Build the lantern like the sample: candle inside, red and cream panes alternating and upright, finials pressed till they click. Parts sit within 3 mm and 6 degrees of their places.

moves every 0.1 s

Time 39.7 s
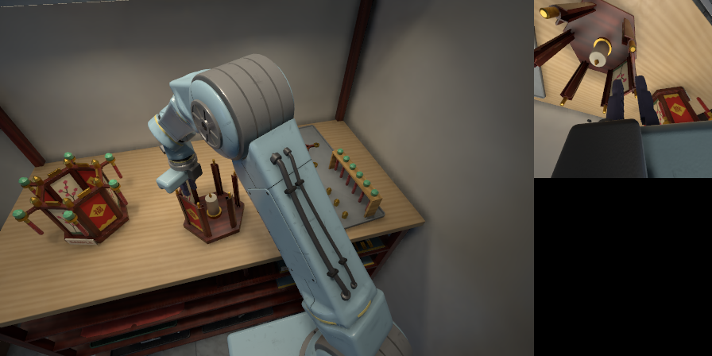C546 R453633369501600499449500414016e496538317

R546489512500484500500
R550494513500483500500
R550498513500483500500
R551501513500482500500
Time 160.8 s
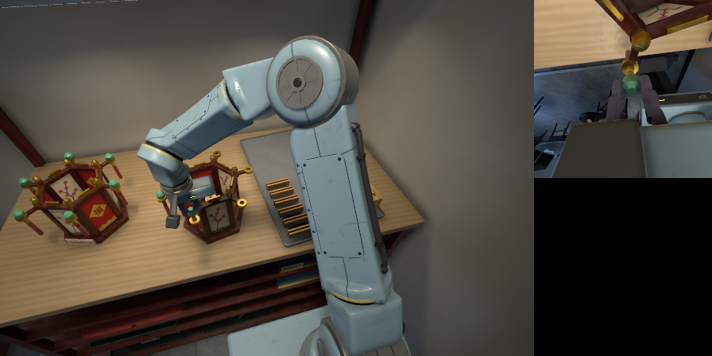C546 R452635348501600500594499533021e517538330

R500523500
R500514500
R500505500
R500501500
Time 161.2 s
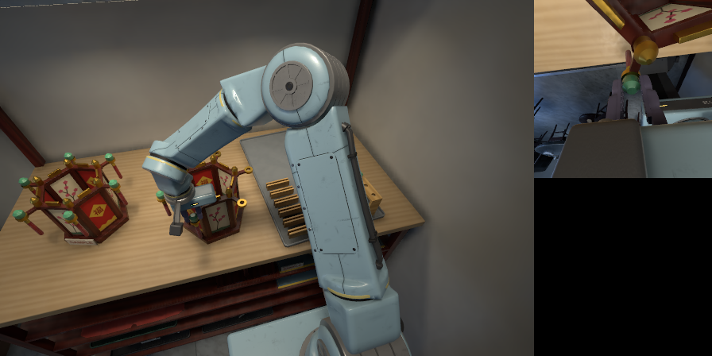C546 R452641348501600500594499533021e515541333

hold
hold
R500500500500500500510
R500500500500500500509
hold
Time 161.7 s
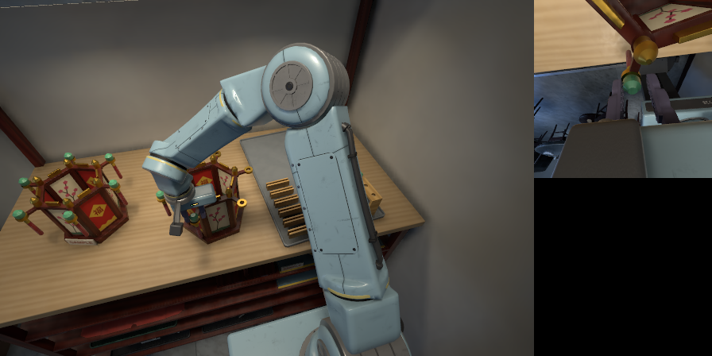C546 R452641348501600500594499533031e515541333

hold
hold
hold
hold
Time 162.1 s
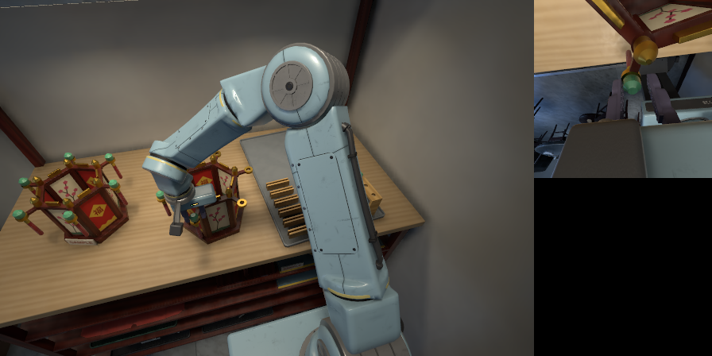C546 R452641348501600500594499533030e515541333

hold
hold
R499496500
R499491500
R500482500
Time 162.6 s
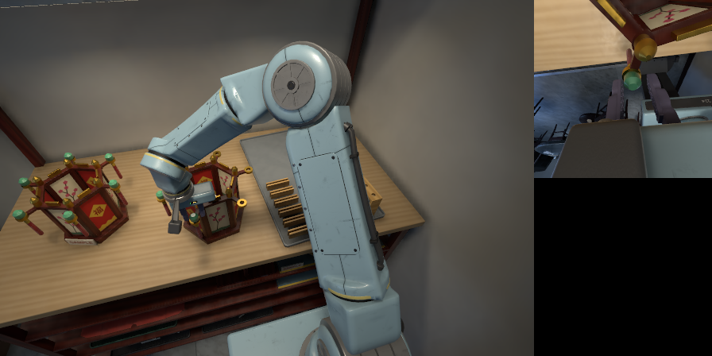C546 R452638348501600500594499533030e516540332

R505474502
R519476508
R533484516
R543492520
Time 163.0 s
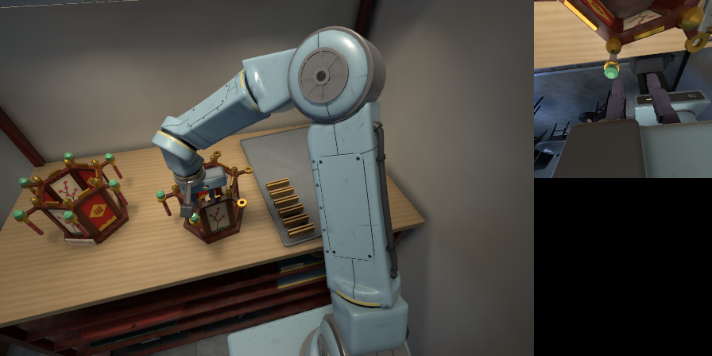C546 R462629353500600500594499533030e523535328

R547496522e533493496
R549499523e532495497
R548501522e529496496
R547503521e527498497
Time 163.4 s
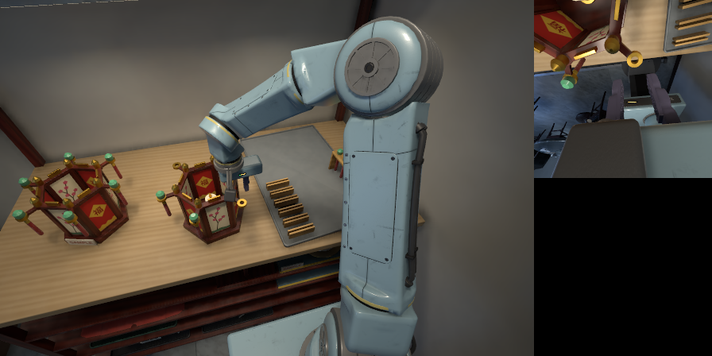C546 R480629361500600500594500533030e537532326

R548504522
R548505522
R548505522
R548506522
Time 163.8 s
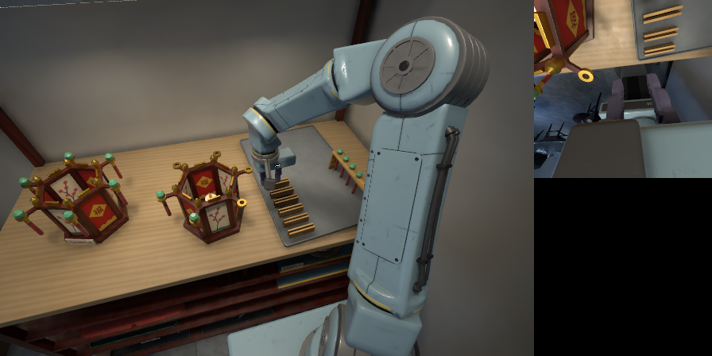C546 R504631372500600500594500533030e548532325

R548506523e526506503
R547507522e526507504
R548508522e525508505
R548508522e524509505
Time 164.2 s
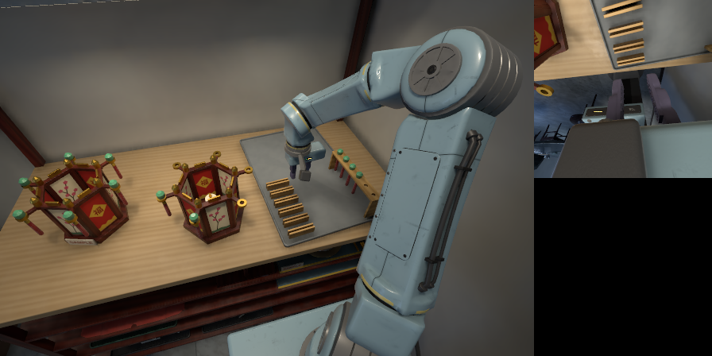C546 R525634382500600500594500533030e560535326

R547509521e524511506
R546510521e523512506
R547511522e523514507
R547511522e523516508
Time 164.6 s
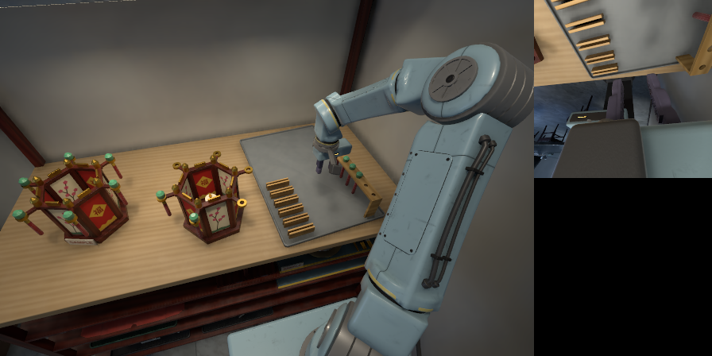C546 R546638391500600499594500533030e570541329

R547512521e523517508
R547513521e523518509
R546515520e522520510
R545517520e521522510
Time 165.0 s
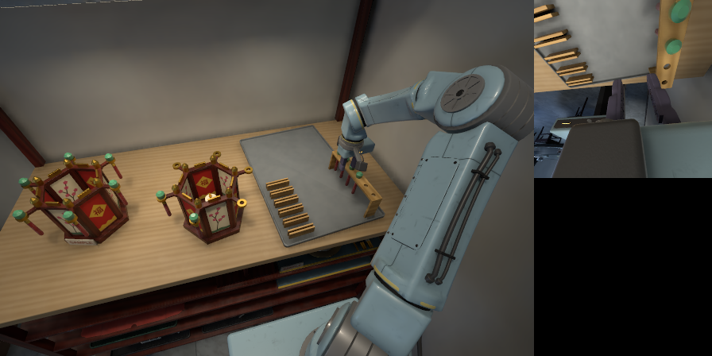C546 R566645400500600499594500533030e581549333

R543519519e520524511
R535522516e517524511
R524522511e512520510
R512514506e506512506
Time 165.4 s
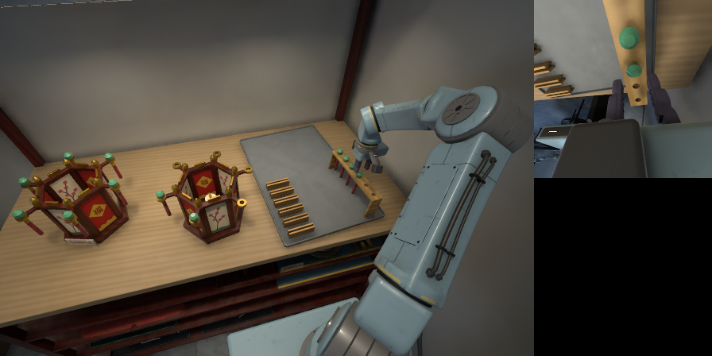C546 R579653406500600499594500533030e588559338

R504504502
hold
hold
R499504500
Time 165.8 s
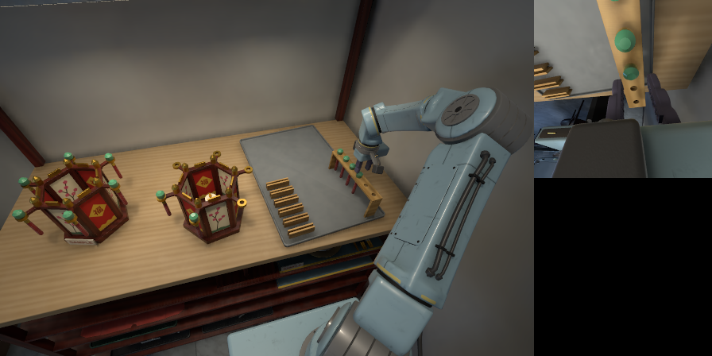C546 R580654407500600500594500533030e589560338

R499508500
R500513500
R500515500500500500495
R501511500
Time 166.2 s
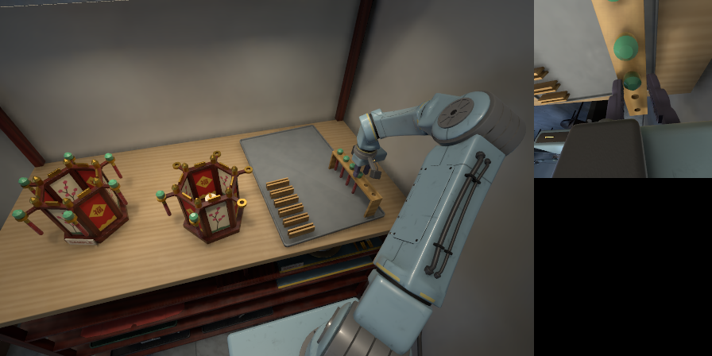C546 R580659407500600499594500533027e589562340

R501505501
R501502500
hold
hold
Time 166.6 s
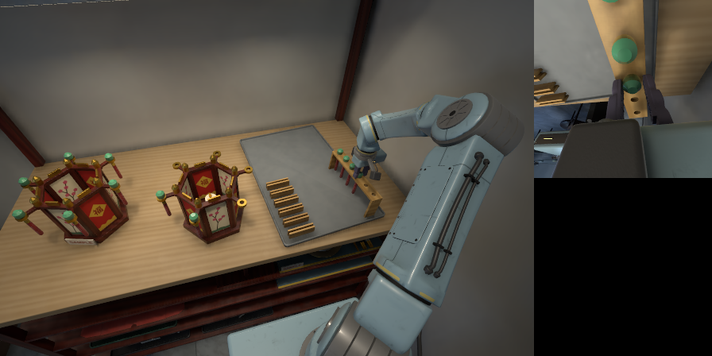C546 R580660407500600500594500533025e589563341

R500500500500501500475
hold
hold
hold
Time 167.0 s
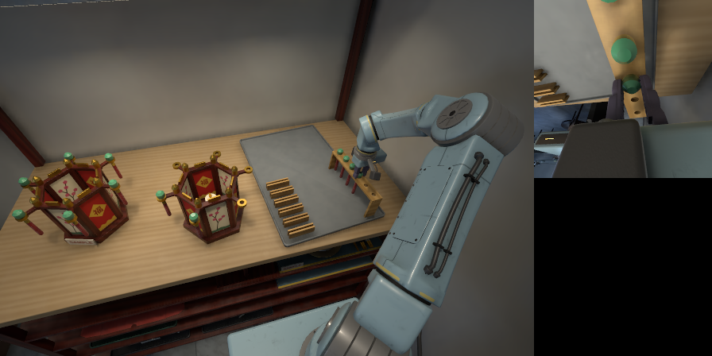C546 R580660407500600500595500532022e589563341

hold
hold
hold
hold
R500485500
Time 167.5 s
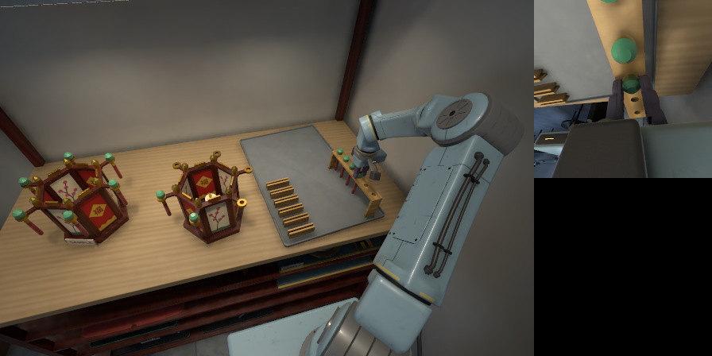C546 R580660407500600499595500532021e589563341

R500468500
R500455500
R500449500e494478484
R500450500e494480485
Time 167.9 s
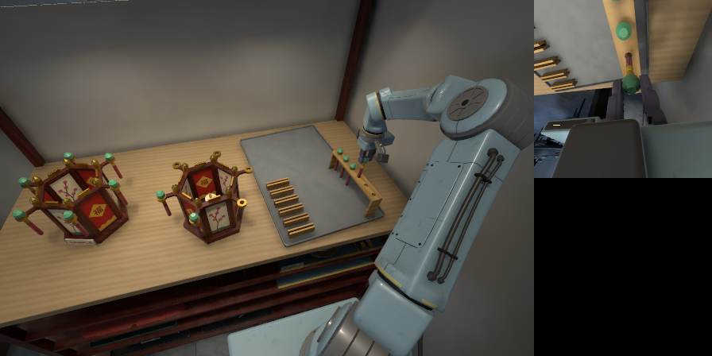C546 R580640407500600500595500532021e587555335

R496456499e491482488
R482465500e486484492
R467470499e481484495
R456476499e478485498
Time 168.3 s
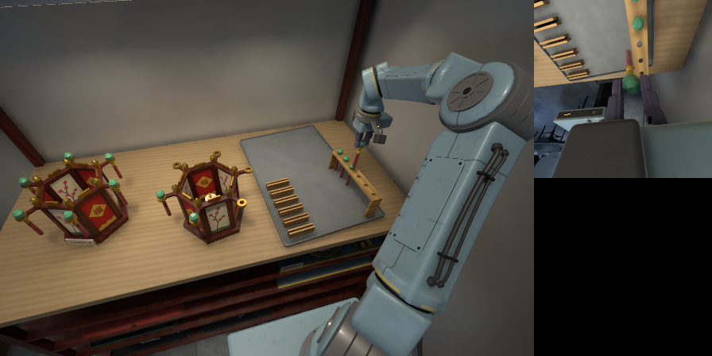C546 R570625406500600500595500532021e581547331

R451480498500499500500
R448483498
R449484498
R447486498
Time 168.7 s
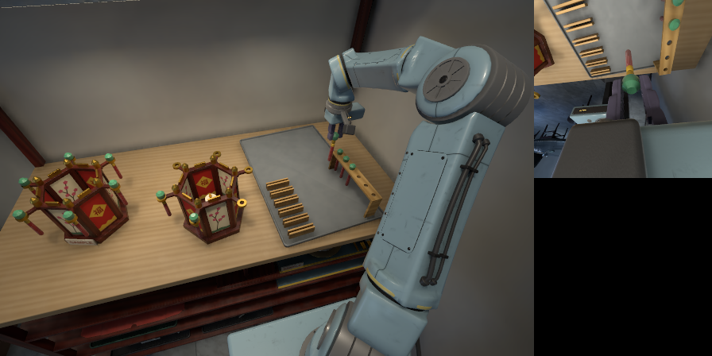C546 R548617406501600500594499533021e570542331

R447487498e477496505
R448488499e478498506
R448489499e476499507
R447490498e475500508
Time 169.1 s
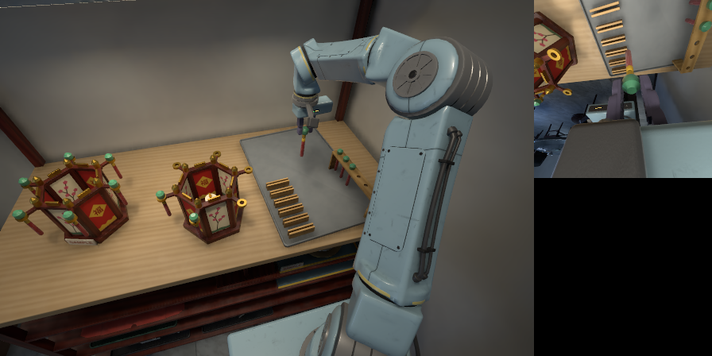C546 R525612405501600500594499533021e559540333

R447490498
R447491498
R447492498
R447493498
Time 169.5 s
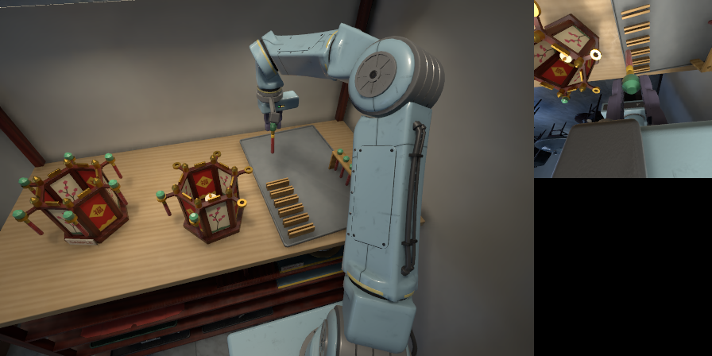C546 R501608404501600500594499533021e546541337

R446493498
R445494498e470511512
R446495498
R447497498
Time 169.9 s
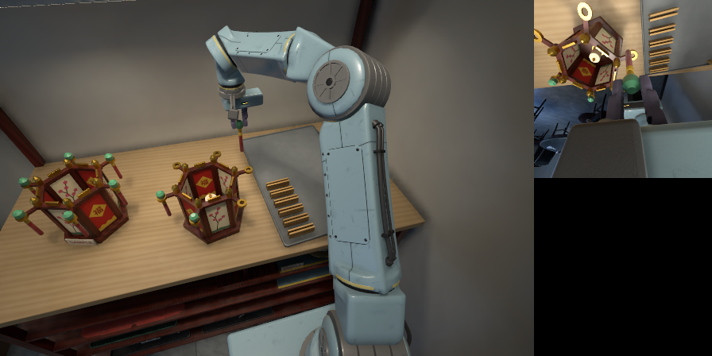C546 R477606403501600500594499533021e532545342

R446497498
R446499498
R447501498
R446503498
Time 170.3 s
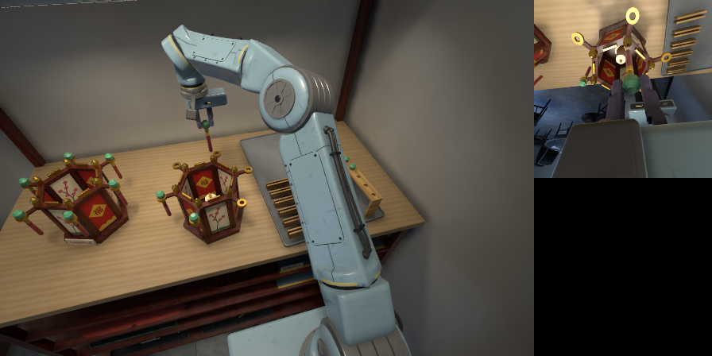C546 R456605402501600500594499533021e514553345

R446506498
R448510498
R453515498
R463522498
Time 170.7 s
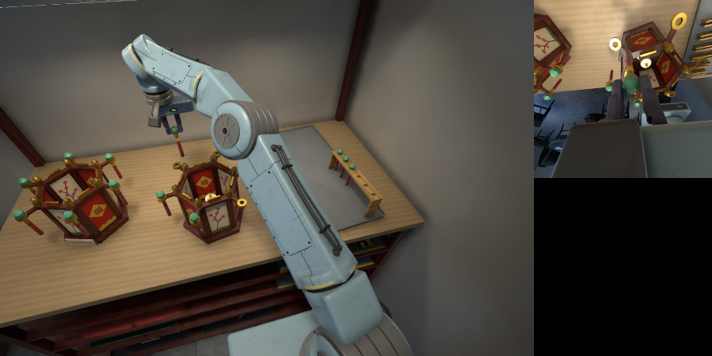C546 R432611401501600500594499533021e492567346

R476526499
R489517500
R496506501
hold
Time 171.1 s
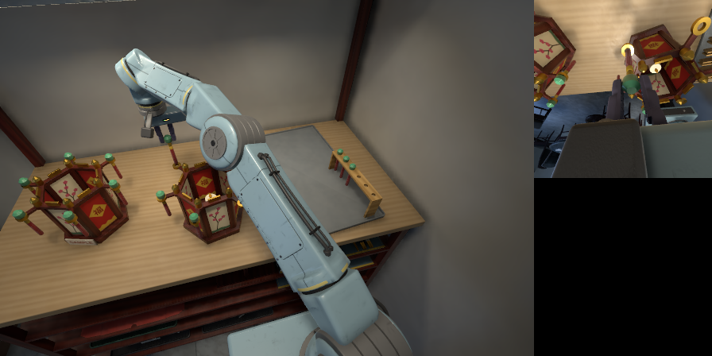C546 R427617401501600500594499533021e486574346

hold
R500502500
R500506499
R500513499e506501506
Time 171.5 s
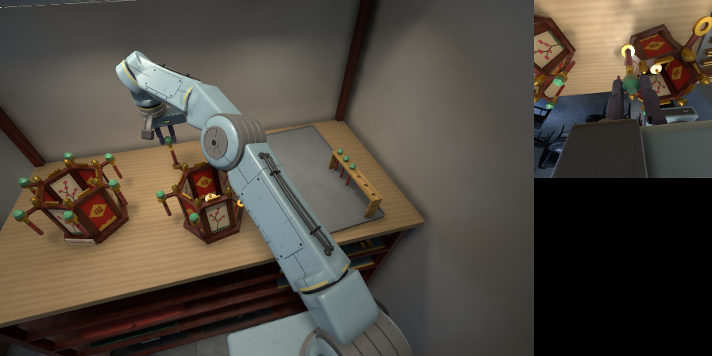C546 R427618401501600500594499533021e487574347

R500519500
R500528501
R500535500
R500536500
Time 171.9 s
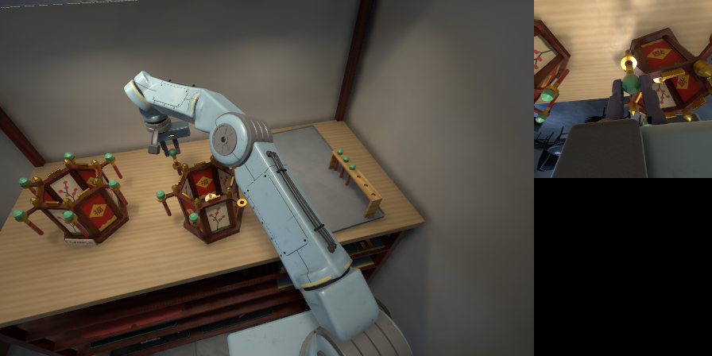C546 R427632401501600500594499533021e490576350

R500532500
R500522500
R500514500
R500506500
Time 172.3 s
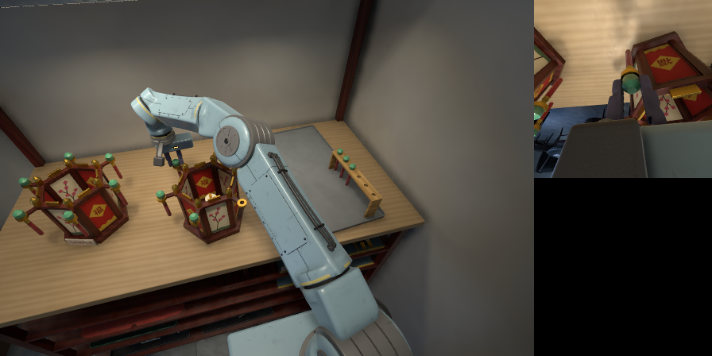C546 R427640401500600500594499533021e491579352

hold
hold
hold
R500501500500500500510
R500501500500500500509
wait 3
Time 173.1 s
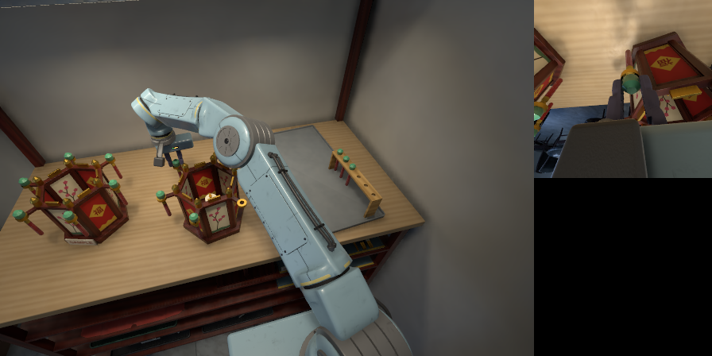C546 R427641401500600500594499533022e491579352

hold
hold
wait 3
R499496499
R498490499
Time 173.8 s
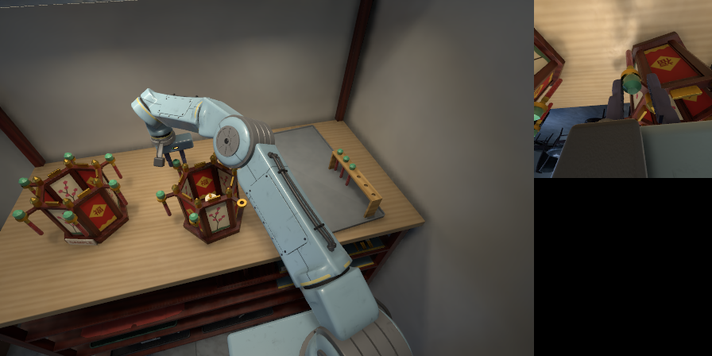C546 R427640401500600500594499533030e491579352

R499481500
R505475501
R520476502
R536482504e535475505
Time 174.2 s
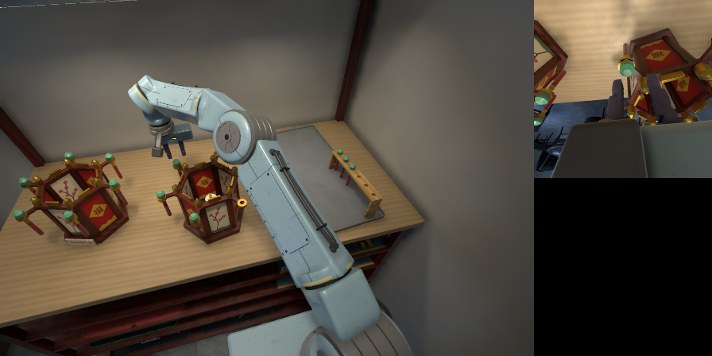C546 R428632401500600500594499533030e493573351

R546489506e544475507
R551494506
R551497505
R552499506
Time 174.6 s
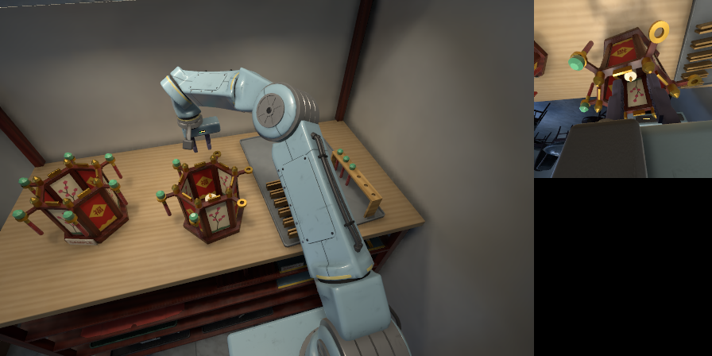C546 R452628404500600501594499533030e513562352

R551500506
R553501506
R552502506e539489498
R551503506e538492498
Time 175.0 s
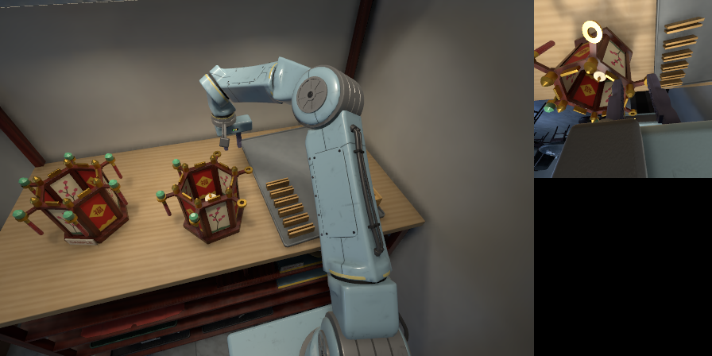C546 R475628406500600500594500533030e530556351

R552504506
R553505505
R552505506
R551506506
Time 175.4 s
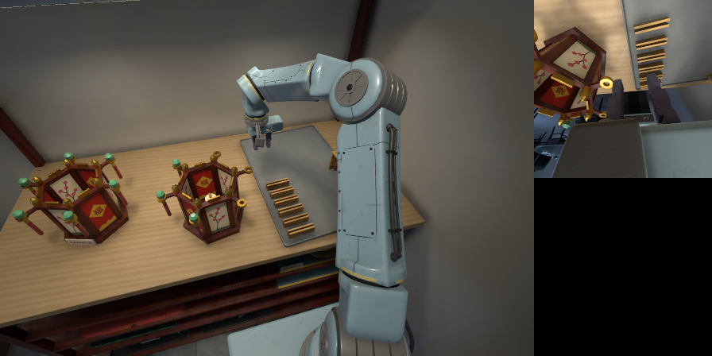C546 R497630409500600500594500533030e545552349

R552507506e532499495
R551507506e531501496
R551507506e529502495
R552508505e528503495
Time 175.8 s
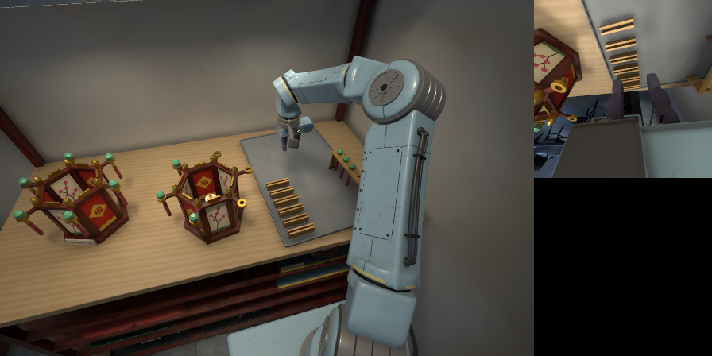C546 R520633411500600500594500533030e559552346

R551510505e527504495
R551511506e526506496
R551511506e525508497
R551511505e525509497
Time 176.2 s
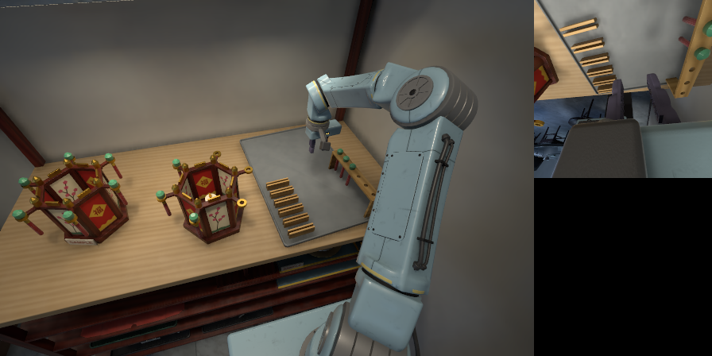C546 R543638414500600500594500533030e570555344

R551514505
R550516506
R548518506
R546522504
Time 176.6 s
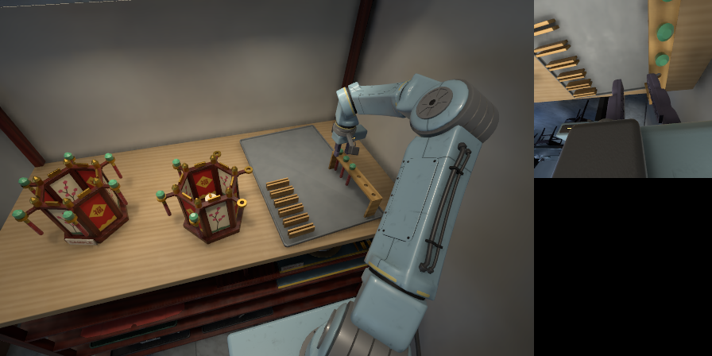C546 R562643416500600500594500533030e581560344

R536524503
R524524503e515518504
R511516502
R504506500
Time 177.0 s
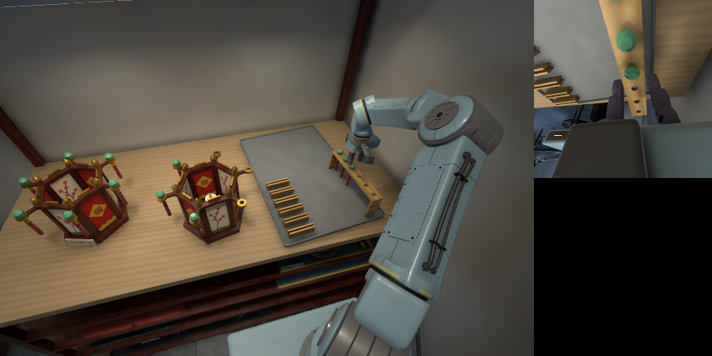C546 R576654417500600500594500533030e587567345

hold
hold
R499503501
R499507501
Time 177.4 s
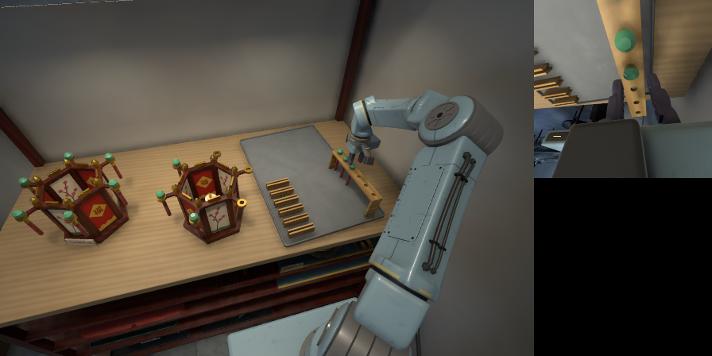C546 R576654417500600500594500533030e587567345

R500512500
R500515500500500500495
R501512500
R501506500
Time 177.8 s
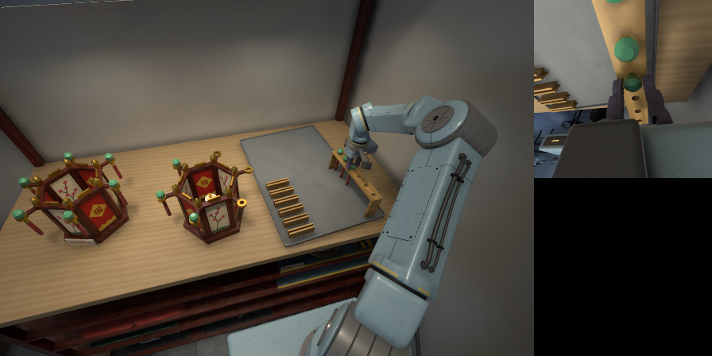C546 R576659417500600500594500533025e587570347

R501502500
hold
R500500500
R500499500500500500475
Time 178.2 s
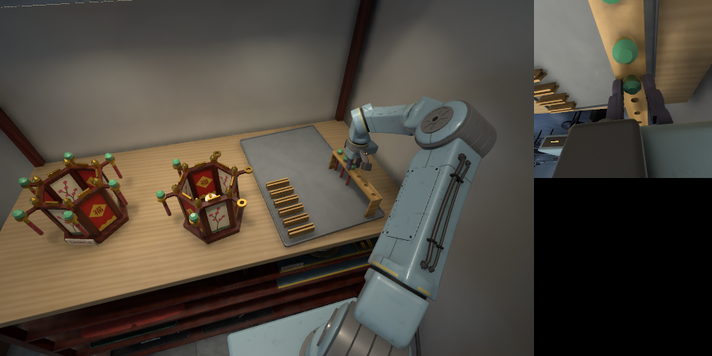C546 R577660417500600500594500533025e588570347

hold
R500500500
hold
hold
